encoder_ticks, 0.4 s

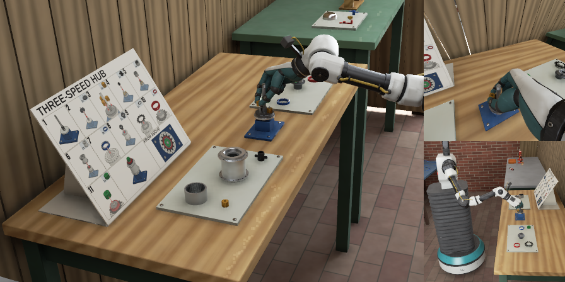R joints 20 40 92 22 -59 73, 587 -485 98, 51 33 -79, 55 -83 2, 2, tips 16 35 124, 16 59 126, 7 45 62, -10 43 56, -22 42 51. Torso joints 307. Base. Camera 428 1012 735, 18 -88 -45, -98 -17 -6
2273,2499,3092,2302,1378,2874,2,16,35,124,16,59,126,7,45,62,-10,43,56,-22,42,51,307,0,0,2048

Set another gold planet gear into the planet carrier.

2261,2494,3087,2291,1405,2862,0,17,44,121,17,50,123,7,45,62,-10,43,55,-21,41,51,307,0,0,2048
